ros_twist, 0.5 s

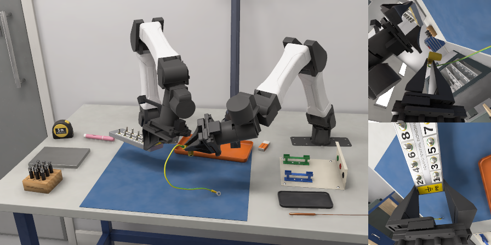R 288 -249 947, 8 -22 -97, -84 50 -18, 60. L 393 -126 996, -6 -96 -26, 77 12 -63, 10. Camera 1370 -10 1513, -90 -12 -41, -11 99 -4

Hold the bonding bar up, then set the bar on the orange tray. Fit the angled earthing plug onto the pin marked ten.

right_twist: {linear: {x: -0.069, y: 0.050, z: -0.002}, angular: {x: -0.28, y: 0.02, z: 0.94}}
right_gripper: {position: 0.049}
left_twist: {linear: {x: -0.034, y: -0.063, z: 0.070}, angular: {x: -0.31, y: 0.41, z: -0.17}}
left_gripper: {position: 0.005}
